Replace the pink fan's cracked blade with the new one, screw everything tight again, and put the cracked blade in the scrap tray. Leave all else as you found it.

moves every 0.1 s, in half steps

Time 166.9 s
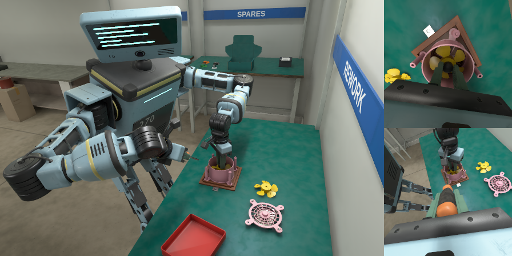C529 R483623429538567564586500449030e389598378 L521672472500600500472500596023e555606540

L502508501500612500500
L502508501502612499500
L501508502502612499500e500486494
L500508500500612500500e501486496
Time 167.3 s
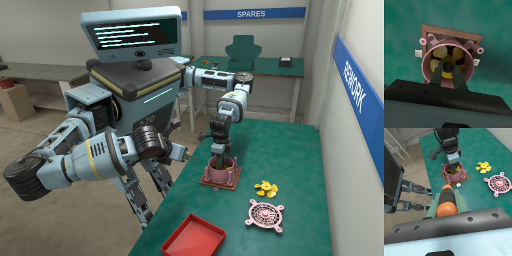C529 R483623429538567564586500449030e389598378 L521672472500600500551500586023e555603540

L501508502500606500500e501490498
L501508502500568500500
hold
hold
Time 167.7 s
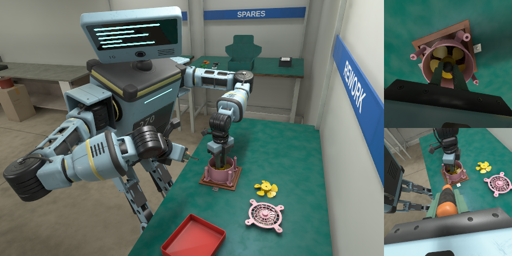C529 R483623429538567564586500449030e389599378 L521672472500600500580500560023e555601540

hold
L502514499500526500500
L502518499502550499500
L501520502502560499500
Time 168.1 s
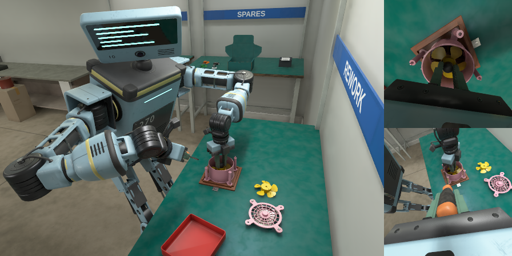C529 R483623429538567564586500449030e389599378 L521672472501600500592499540023e555601539

L501520502501560502500
L501520502501560502500
L501518502501558502500
L501512502502538499500
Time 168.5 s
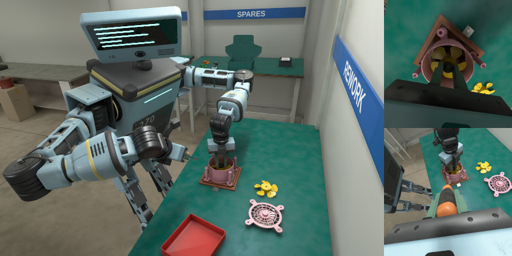C529 R483623429538567564586500449030e389599378 L521672472500600500600500500023e555600539

L501504502
L501502502
hold
hold
hold
